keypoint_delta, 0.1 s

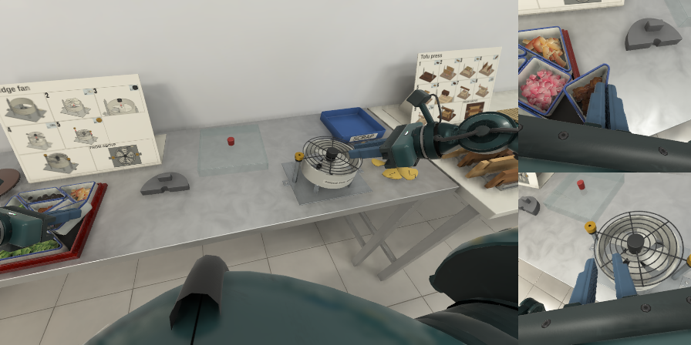R 240 315 376, -59 61 53, 67 1 74, 21. L -448 415 262, 17 69 70, 97 1 -25, 2. Base. Camera 510, 0 72 69, 100 0 0

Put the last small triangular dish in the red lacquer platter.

R500500500 L503503495469500510477500502
